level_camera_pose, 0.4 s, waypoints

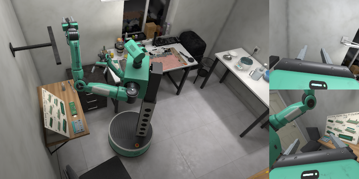R -205 1323 1342, -21 7 -98, -96 18 22, 110. L -433 833 1408, -38 -8 92, 93 0 38, 50. Base. Camera 2459, 8 75 66, 99 -11 0
R449831585479507402404518522110 L392708602462492592593500538050 B500500500

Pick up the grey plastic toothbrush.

R449831586 L383737615468509594594493533050
